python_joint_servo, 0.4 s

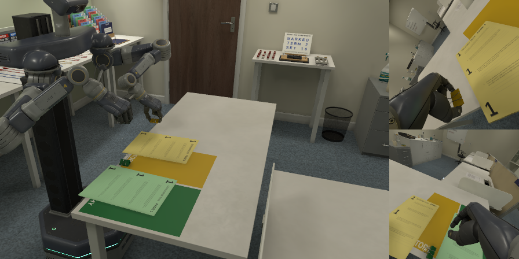R joints 75 77 -59 121 81 -84 47, 422 -219 983, 0 34 -94, 100 1 0, 0, tips 15 37 125, 16 57 126, 6 43 74, -10 41 66, -21 39 60. L joints 28 95 -110 127 49 -94 105, 384 136 822, -2 24 -97, -99 -11 -1, 18, tips 14 -24 124, 15 -70 125, 6 -45 62, -10 -43 56, -22 -42 50. Torso joints 469. Base. Camera 961 -1163 1490, -24 86 -45, 96 29 3
right.servo_j([1.302, 1.338, -1.030, 2.117, 1.420, -1.459, 0.828])
right.gripper.move(0.000)
right.move_thumb(0.015, 0.037, 0.125)
right.move_index(0.016, 0.057, 0.126)
right.move_middle(0.006, 0.043, 0.074)
right.move_ring(-0.010, 0.041, 0.066)
right.move_little(-0.021, 0.039, 0.060)
left.servo_j([0.491, 1.653, -1.923, 2.208, 0.851, -1.649, 1.828])
left.gripper.move(0.018)
left.move_thumb(0.014, -0.024, 0.124)
left.move_index(0.015, -0.070, 0.125)
left.move_middle(0.006, -0.045, 0.062)
left.move_ring(-0.010, -0.043, 0.056)
left.move_little(-0.022, -0.042, 0.050)
torso.move(0.469)
base.move(0.000, 0.000, 0.000)

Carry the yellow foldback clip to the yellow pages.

right.servo_j([1.301, 1.342, -1.026, 2.116, 1.425, -1.461, 0.829])
right.move_thumb(0.014, 0.036, 0.125)
right.move_middle(0.006, 0.044, 0.074)
left.servo_j([0.475, 1.575, -2.064, 2.167, 0.719, -1.586, 1.866])
left.gripper.move(0.002)
left.move_thumb(0.015, -0.038, 0.121)
left.move_index(0.017, -0.057, 0.123)
left.move_ring(-0.010, -0.044, 0.055)
left.move_little(-0.021, -0.041, 0.051)
torso.move(0.467)
